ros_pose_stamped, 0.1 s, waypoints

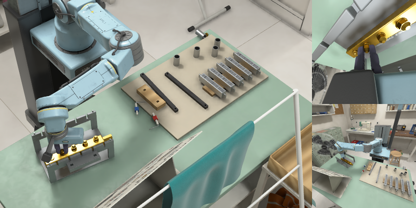R 518 -373 52, 0 0 -100, 63 77 1, 12. Camera 1408 -803 1369, -48 45 -75, 66 75 3
pose: {position: {x: 0.5176, y: -0.3728, z: 0.0516}, orientation: {x: 0.336, y: 0.942, z: 0.002, w: 0.001}}
gripper: {position: 0.0118}

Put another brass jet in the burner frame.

pose: {position: {x: 0.5158, y: -0.3694, z: 0.0505}, orientation: {x: 0.642, y: 0.767, z: 0.002, w: 0.002}}
gripper: {position: 0.0000}
